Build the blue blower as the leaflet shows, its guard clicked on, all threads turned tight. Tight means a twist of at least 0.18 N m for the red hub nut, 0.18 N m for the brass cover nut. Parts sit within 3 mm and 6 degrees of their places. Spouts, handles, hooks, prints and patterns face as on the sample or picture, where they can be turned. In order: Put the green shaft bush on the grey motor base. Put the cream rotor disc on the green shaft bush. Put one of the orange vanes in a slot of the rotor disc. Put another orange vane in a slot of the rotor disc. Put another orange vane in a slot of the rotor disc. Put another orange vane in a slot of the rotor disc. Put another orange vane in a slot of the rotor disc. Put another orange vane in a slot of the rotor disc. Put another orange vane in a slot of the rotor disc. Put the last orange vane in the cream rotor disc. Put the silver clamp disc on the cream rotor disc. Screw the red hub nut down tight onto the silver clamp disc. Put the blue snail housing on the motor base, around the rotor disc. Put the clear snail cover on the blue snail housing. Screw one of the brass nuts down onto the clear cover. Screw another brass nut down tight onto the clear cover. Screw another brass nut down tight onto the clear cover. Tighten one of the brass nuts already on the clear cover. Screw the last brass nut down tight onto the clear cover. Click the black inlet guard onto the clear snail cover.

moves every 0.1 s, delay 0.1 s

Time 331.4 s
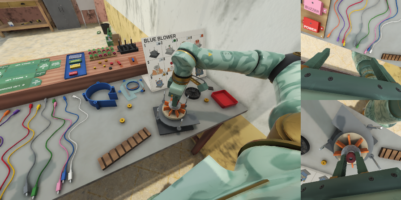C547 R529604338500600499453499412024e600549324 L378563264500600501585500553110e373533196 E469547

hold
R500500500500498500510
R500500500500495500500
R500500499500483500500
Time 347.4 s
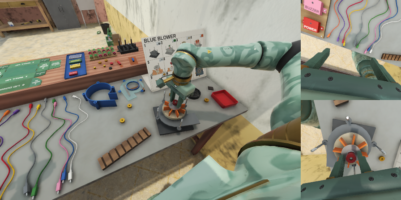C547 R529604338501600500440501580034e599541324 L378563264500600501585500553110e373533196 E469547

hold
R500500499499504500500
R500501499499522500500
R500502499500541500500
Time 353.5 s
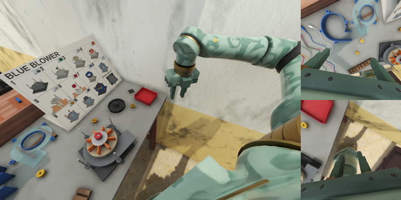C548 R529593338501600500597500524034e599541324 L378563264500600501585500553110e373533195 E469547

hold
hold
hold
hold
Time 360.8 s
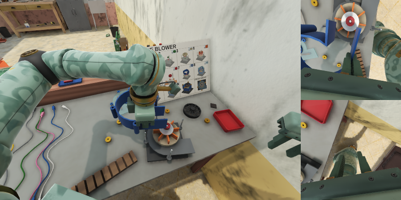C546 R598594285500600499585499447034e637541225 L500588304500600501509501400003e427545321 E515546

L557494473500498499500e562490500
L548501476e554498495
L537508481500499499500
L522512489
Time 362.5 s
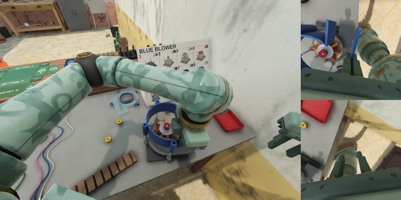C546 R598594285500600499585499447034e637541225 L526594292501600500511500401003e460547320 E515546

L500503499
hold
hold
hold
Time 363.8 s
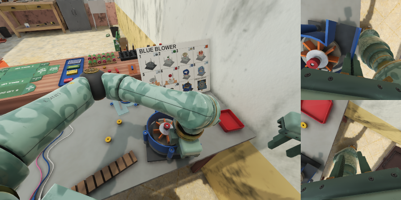C546 R598594285500600499585499447034e637541225 L526608292500600500511500401003e459558319 E515546

L500508499
L500504500
hold
hold
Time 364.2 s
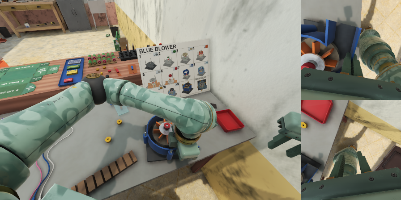C546 R598594285500600499585499447034e637541225 L526612292500600501511501401003e459561318 E515546

L500500500500500500512
hold
hold
hold
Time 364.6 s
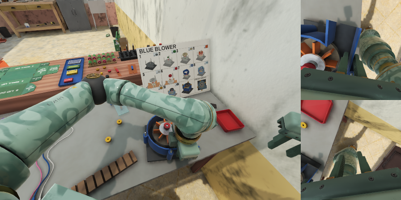C546 R598594285500600499585499447034e637541225 L526612292500600500511500401015e459561318 E515546

L499497499
L499487499
L499475500e503482503
L497465504e499474505
L493462510500500500540e492470506
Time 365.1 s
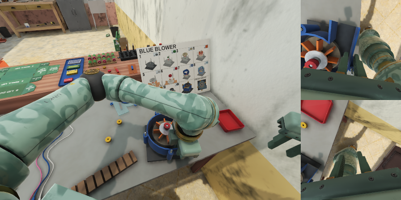C546 R598594285500600499585499447034e637541225 L526607292500600501511501401015e459557319 E515546

L482470525500501500540e477479507
L471482539500501500540e462492506
L465494548500502500540e454503504
L464503550500502500540e456510500
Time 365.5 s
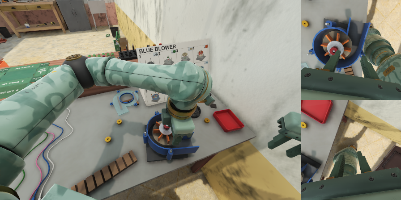C546 R598594285500600499585500447034e637541225 L518594303501600501510501401057e449549322 E515546

L464509550500502501518e459515497
L464511550e463516494
L464514550501501500500
L465516549501502500500
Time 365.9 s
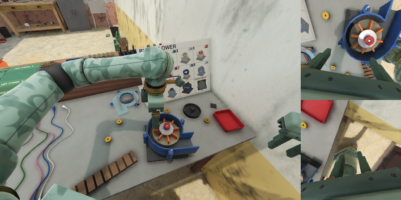C546 R598594285500600499585500447034e637541225 L502597324500600500507500400105e431554320 E515546

L464517549
L465518549501502501500
L465520549
L465521549501501500500
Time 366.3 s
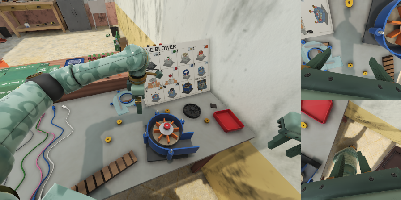C546 R598594285500600499585500447034e637542225 L486604346500600500504500400105e421561317 E515546

L466522548501502500500e500517495
L468522546
L472521540501501500500
L478518531
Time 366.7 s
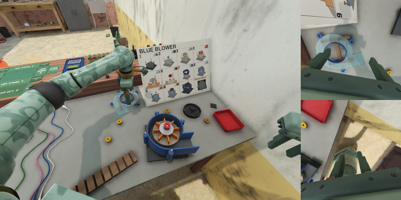C546 R598594285500600499585499447034e637541225 L471613367500600500502500400105e421567315 E515546

L485513521502501500500
L492508512
L497504505
hold
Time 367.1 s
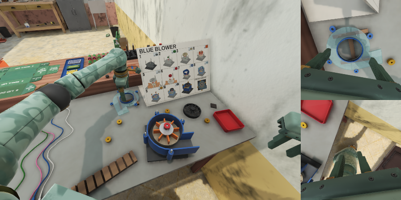C546 R598594285500600499585499447034e637541225 L463619376501600500501500400105e424568315 E515546

L501500499500500501500
hold
hold
L500507500
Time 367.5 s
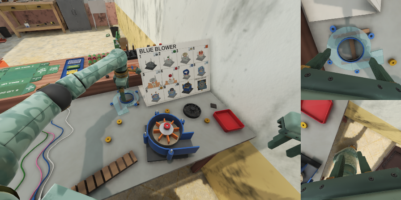C546 R598594285500600499585499447034e637541225 L463620377500600500501500400105e424568315 E515546

L500515500
L500518500
L500516500
L500511499
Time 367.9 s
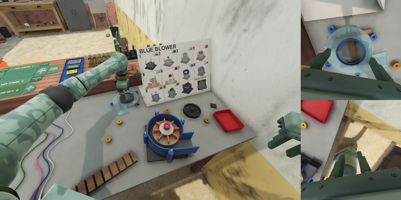C546 R598594285500600499585499447034e637541225 L463625377500600500501500400105e425571315 E515546

L500507499
hold
hold
L500499500500500500460
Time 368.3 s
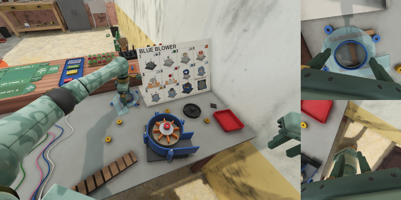C546 R598594285500600499585499447034e637541225 L463629377500600500501500400105e426572314 E515546

L500499500500500500460
L500500500500500499460
L500500500500500500490
L499500499500500500490
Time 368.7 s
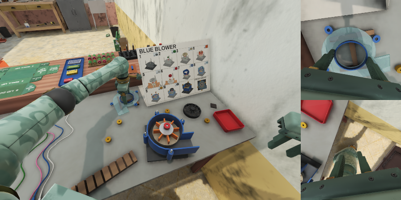C546 R598594285500600499585499447034e637541225 L463629377500600500501500400084e426572314 E515546

L499500499500500500490
hold
hold
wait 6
L500488500
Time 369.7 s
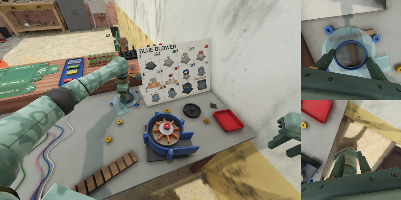C546 R598594285500600499585499447034e637541225 L463629377500600500501500400084e426572314 E515546

L500472500
L500455499
L500443499
L499437499
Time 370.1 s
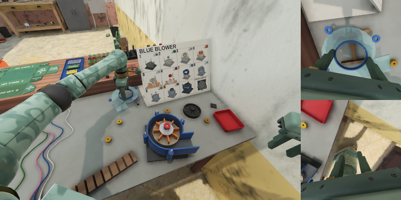C546 R598594285500600499585499447034e637541225 L463617377500600501501501400084e424568316 E515546

L500435499
L500436500
L500434500
L500437499
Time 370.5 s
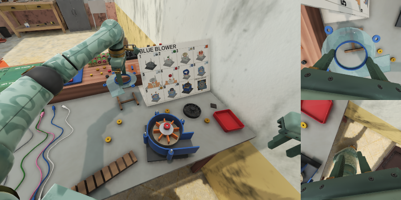C546 R598594285500600499585499447034e637541225 L463590377500600501500501400084e423553319 E515546

L500440499
L501453499500499500500
L503467496500498500500e503472498
L512484484500492500500e495482497
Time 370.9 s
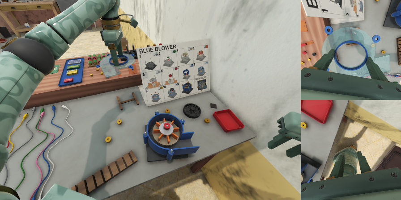C546 R598594285500600499585499447034e637541225 L463565376501600501501501400084e425536320 E515546

L522497471500485500500e489490496
L531509460500481500500
L536516454500478499500
L538521451499476499500
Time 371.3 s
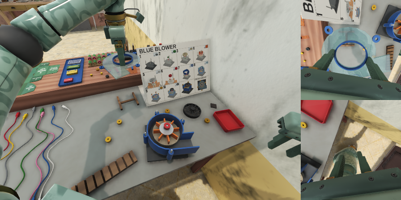C546 R598594285500600499585499447034e637541225 L472562365500600502520502402084e422530319 E515546

L538523451499476499500
L538524452499476499500
L538525453499476499500
L537526453499477499500e521504505
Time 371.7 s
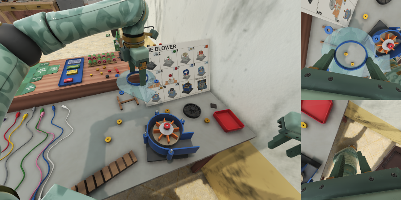C546 R598594285500600499585499447034e637541225 L489572345500600502554501416084e423530319 E515546

L537527454499478499500
L536529454500478499500
L535529456500478499500
L530527462500481499500
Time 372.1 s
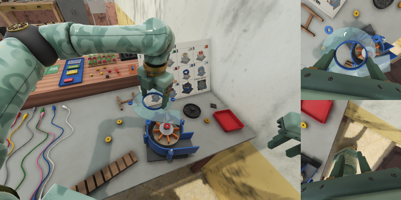C546 R598594285500600499585499447034e637542225 L506584326500600501579501439084e434531321 E515546

L524524470499485499500
L515518480499491499500
L507512490500496499500
L503506497
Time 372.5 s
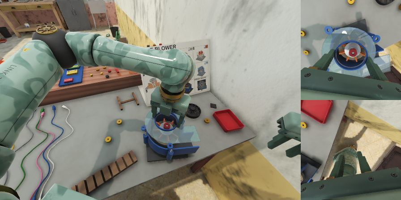C546 R598594285500600499585499447034e637542225 L516595313500600501591500459084e445533322 E515546

L501502499
hold
hold
L500502500
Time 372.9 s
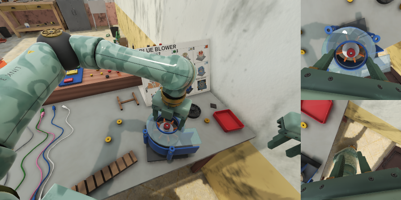C546 R598594285500600499585499447034e637542225 L517597312501600501591500460084e445534322 E515546

L500505500
L500505500
L500504500
L500503499
